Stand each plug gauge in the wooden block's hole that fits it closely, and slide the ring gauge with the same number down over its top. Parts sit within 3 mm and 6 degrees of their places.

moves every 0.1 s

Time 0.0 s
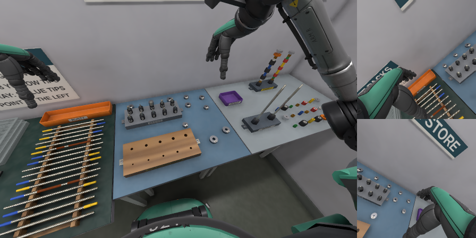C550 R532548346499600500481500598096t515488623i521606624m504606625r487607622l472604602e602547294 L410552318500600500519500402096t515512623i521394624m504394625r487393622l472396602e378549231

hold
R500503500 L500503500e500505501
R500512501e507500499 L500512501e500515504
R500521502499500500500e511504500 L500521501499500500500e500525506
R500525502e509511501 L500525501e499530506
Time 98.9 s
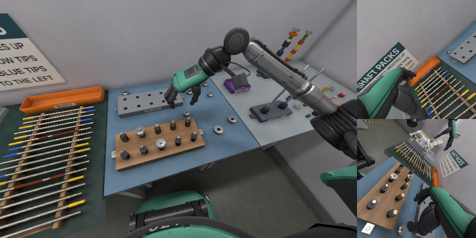C554 R508577325496600508401497484053t515512624i523581626m507581626r490540564l479539558e603555289 L392544291500600500518500402096t515512623i521394624m504394625r487393622l472396602e379556211

R527500550498513499500
R527499550498513500500l500500501
R527499550498513500500
R527499550499513499500
R526500551499513499500
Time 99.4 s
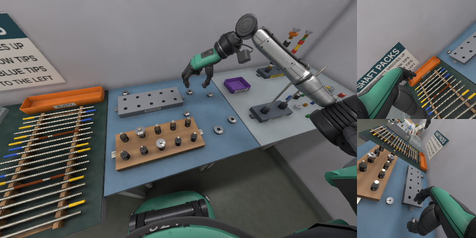C554 R522577351498600504400497508053t515512624i523581626m507581626r490540566l478539559e601554291 L392544292500600500518500402096t515512623i521394624m504394625r487393622l472396602e379556211

R526500551499513499500
R526500550498513499500
R527500550498513499500e482488515
R526507549499513500500e481488515
R523516544499513500500
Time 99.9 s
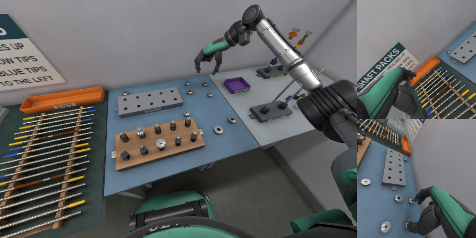C554 R536578377498600500405499531053t515512624i523581626m507581626r490540566l478539559e592549298 L392544292500600500518500402096t515512623i521394624m504394625r487393622l472396602e379556211

R515533529499509499500
R506544513
R501544504501501499500
R500533501
R500517499
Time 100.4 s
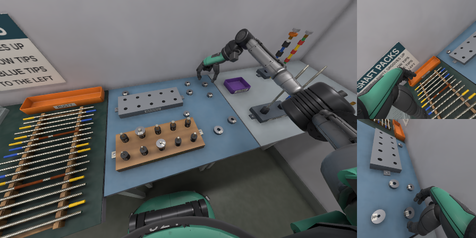C554 R540597385499600499408500539053t515512624i523581626m507581626r490540566l478539560e586554300 L392544292500600500518500402096t515512623i521394624m504394625r487393622l472396602e379556211

R499506499
hold
hold
hold
hold
R501507500t500506500i500495500m500494500
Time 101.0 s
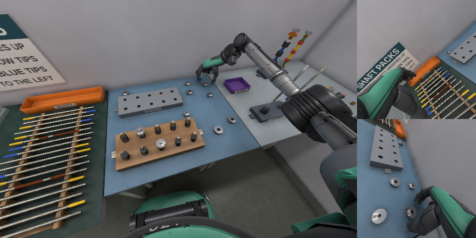C554 R540599385499600499408499538053t515513624i523581626m507581626r490540566l478539560e586555300 L392544292500600500518500402096t515512623i521394624m504394625r487393622l472396602e379556211

R502514500t500511500i500489500m500488500
R501512500t500512500i500488500m500487500
Rt500511500i500487500m500487500
Rt500510500i500493500m500494500
Rt500500499i500498499m500498499
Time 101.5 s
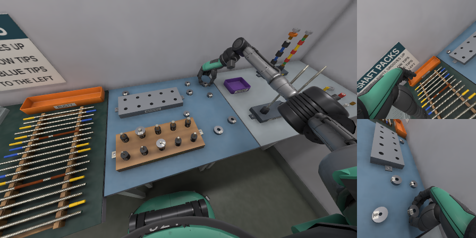C554 R540602386499600499408499538027t515524625i524567626m507566627r490540566l478539560e585556299 L392544292500600500518500402096t515512623i521394624m504394625r487393622l472396602e379556211

Rt501504498i500497498m499497498l501500499
Rt501509497i499495498m499495497r500500497l501501498
Rt502512497i499494499m500494498l501500497
R500497500r500500497l501500497
R500490500t501511498r500500497
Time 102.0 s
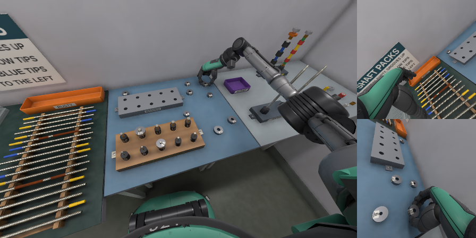C554 R540602385499600499408500538026t515525624i524567626m507565625r490540562l479539556e585556299 L392544292500600500518500402096t515512623i521394624m504394625r487393622l472396602e379556211

R500481500r500500497l501500498
R500467500r500500497l500500498
R499455499
R496449495r500501497l500500498
R491452489e509484501
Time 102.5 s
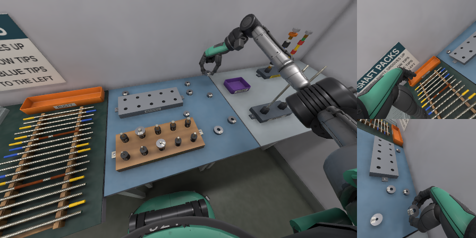C554 R540585385499600499408499538026t515525624i524567626m507565625r490540559l479539553e587550300 L392544292500600500518500402096t515512623i521394624m504394625r487393622l472396602e379556211

R480466478e514492495
R469483467r499501498l500501499
R463495460
R462499459
R461500459i499494498r500502499l500501499
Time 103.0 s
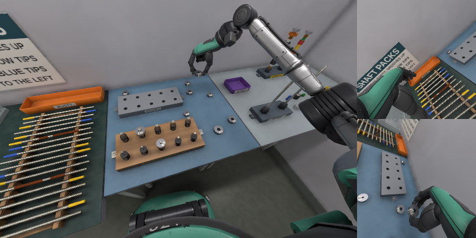C554 R523575366500600500408500538026t515525624i524566626m507565625r490542556l478540552e594551296 L392544292500600500518500402096t515512623i521394624m504394625r487393622l472396602e379556211

R461500459
R462500460
R462499460499500501500
R462499459e496503501
R462500459e494502503
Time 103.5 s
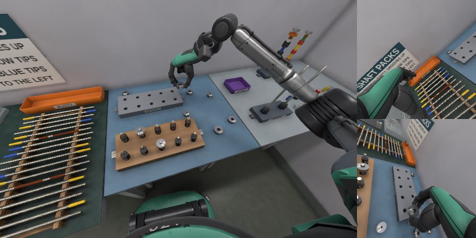C554 R503576345499600499408500539026t515525624i524566625m507565625r490543556l478541551e594554295 L392544292500600500518500402096t515512623i521394624m504394625r487393622l472396602e379556211

R462499459
R461500459
R462499460
R462500460
R462500459
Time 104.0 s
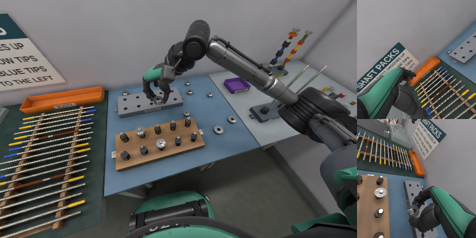C554 R484576323499600499408499539026t515525624i524566625m507565625r490543556l478541551e586556299 L392544292500600500518500402096t515512623i521394624m504394625r487393622l472396602e379556211

R462500459
R462500459
R462500459500500501500
R463502460
R465505463e465501505
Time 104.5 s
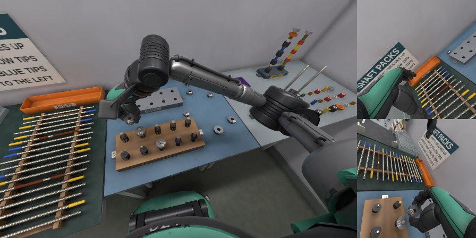C554 R466576304498600498408499539026t515525624i524566625m507565625r490543556l478541551e569559303 L392544292500600500518500402096t515512623i521394624m504394625r487393622l472396602e379556211

R474511472
R485515483
R494512492
hold
hold
hold
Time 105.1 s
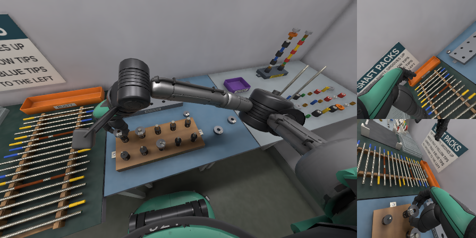C554 R458581296498600498408499539026t515525624i524566625m507565625r490543556l478541551e561561304 L392544292500600500518500402096t515512623i521394624m504394625r487393622l472396602e379556211

R500502501
R500505502
R500508503
R499508503
R499505502
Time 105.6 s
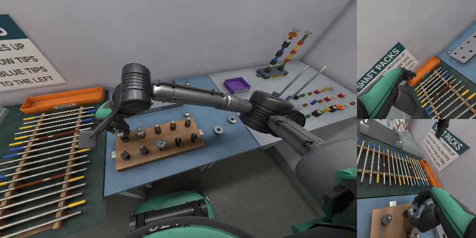C554 R458584297498600498408499539026t515525624i524566625m507565625r490543556l478541551e562562303 L392544292500600500518500402096t515512623i521394624m504394625r487393622l472396602e379556211

hold
hold
R501504499
R501509498
R501510499
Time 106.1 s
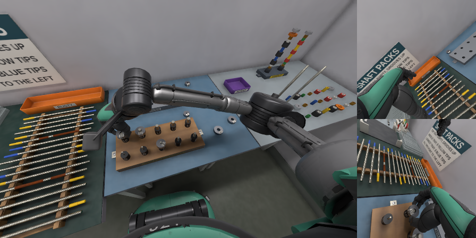C554 R458586297498600498408499539026t515525624i524566625m507565625r490543556l478541551e562563302 L392544292500600500518500402096t515512623i521394624m504394625r487393622l472396602e379556211

R500507500
R500504500
hold
hold
Rt500508498i499496499m500497499l500501500
R500499499t500503500i500499500m500499500l500501500
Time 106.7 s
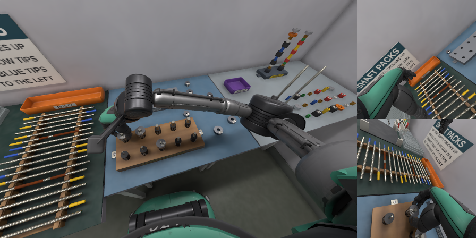C554 R458589297498600498408499539026t515525624i524566625m507565625r490543556l478541551e563564302 L392544292500600500518500402096t515512623i521394624m504394625r487393622l472396602e379556211

R500498499t500499500i500501500m500501500l500499500
R500496500t500499500i500501500m500501500l500499500
R500485502t500498500i500502500m500502500
R498474506t500498500i500502500m500502500
R493473521500502500500t500495500i500506500m500507500r500499502l501500501
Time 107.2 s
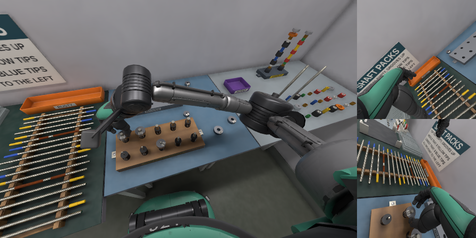C554 R458583298498600498408498539031t515522624i524569625m507568626r490543556l477541551e561562303 L392544292500600500518500402096t515512623i521394624m504394625r487393622l472396602e379556211

R489479538500503499500t500497500r500498504l501499503
R486488549500504500500r500496505l501498506
R485495553500504500500r500499506
R485499553500504500500r500500504e485489504
R485499553501504500500r500501503l500501503e483487504
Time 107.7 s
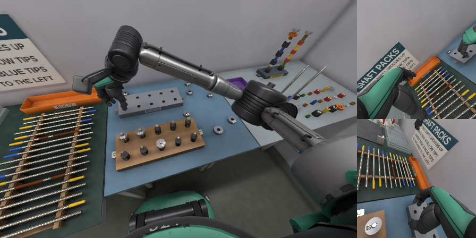C554 R450577321499600498410500544040t515519624i524574625m507574626r490541563l478539557e554555306 L392544292500600500518500402096t515512623i521394624m504394625r487393622l472396602e379556211

R486500553501504500500r500500502l501500502
R485500553501504500500r500500502
R485499553501505501500l501500501
R485501552501505501500l500500501
R486509550501504500500e468481496
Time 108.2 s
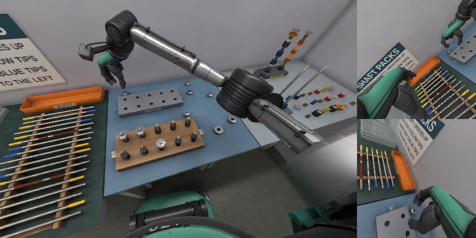C554 R442577348499600497414500551040t515519624i524574625m507574626r490541565l479539559e540548306 L392544292500600500518500402096t515512623i521394624m504394625r487393622l472396602e379556211

R487519545502503500500r500499501e468478495
R493533530502503500500e481488496
R498543513e493500498
R501542504e500506499
R501530502e500504499
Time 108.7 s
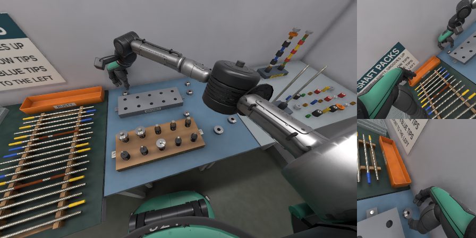C554 R439594361499600498416500554040t515519624i524574625m507574626r490540566l479539560e531543304 L392544292500600500518500402096t515512623i521394624m504394625r487393622l472396602e379556211

R500517500e500503499
R500506500
hold
hold
R500508499t500501500i500499500m500499500
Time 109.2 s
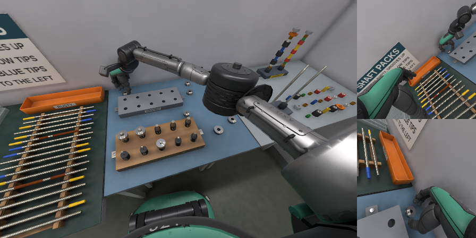C554 R439598361499600499416500554040t515519624i524574625m507574626r490540566l479539560e530544304 L392544292500600500518500402096t515512623i521394624m504394625r487393622l472396602e379556211

R500515499
R500512499
R500504500
hold
hold
Rt500503500i500497500m500496500
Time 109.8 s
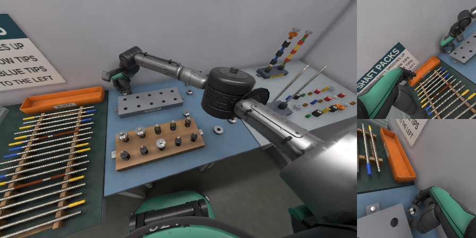C554 R439603361499600499416500554038t515520624i524573625m507573626r490540566l479539560e530546303 L392544292500600500518500402096t515512623i521394624m504394625r487393622l472396602e379556211

Rt500508500i500491500m500491500
Rt500512500i500488500m500488500
Rt500510500i500494500m500494500
Rt501502499i499498499m500498499
Rt501506498i499497499m499497498r500500498l500500499
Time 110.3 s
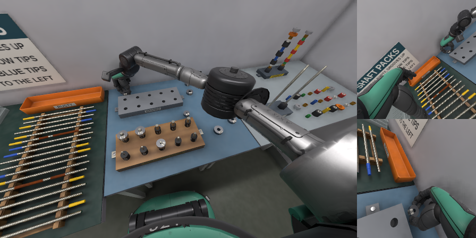C554 R438602361499600499416500554026t515525625i524567626m507566626r490540566l479539560e530546303 L392544292500600500518500402096t515512623i521394624m504394625r487393622l472396602e379556211

Rt502511497i499494498m499494497r500500497l501500497
Rt501513497i499493498r500500497
Rt501513497i499492498m500494498r500500497l501501497
R500499500r500500497
R500497500r500500497l500500498
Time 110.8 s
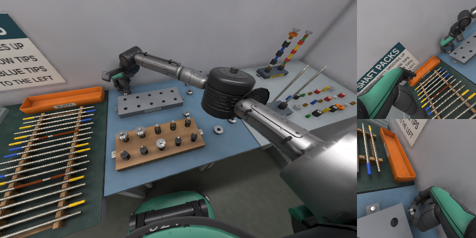C554 R439602361499600499416500554024t515526624i524566626m506565625r490540561l479540556e530546303 L392544292500600500518500402096t515512623i521394624m504394625r487393622l472396602e379556211

R500490500r500500497l500500498
R500480499
R500465499r500501497l500501498e504480505
R501454499e506472506
R506449495500498500500e513472508
